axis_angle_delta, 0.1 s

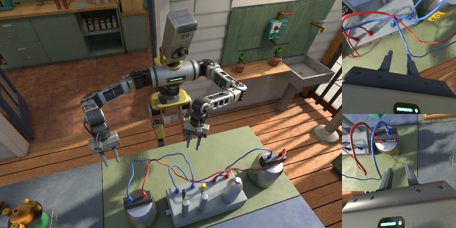R 530 -416 304, 38 6 -92, 17 -98 1, 34. L 520 -45 245, 31 -22 -92, -56 -83 1, 34. Base. Camera 999 -290 1016, -67 19 -72, 28 96 -1

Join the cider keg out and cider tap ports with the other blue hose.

right position: -1.4 0.0 0.3; rotation: -0.17 0.99 0.00 2.1
left position: -1.6 0.0 0.4; rotation: 0.49 0.87 0.00 2.5
base: 0.0 0.0 0.0
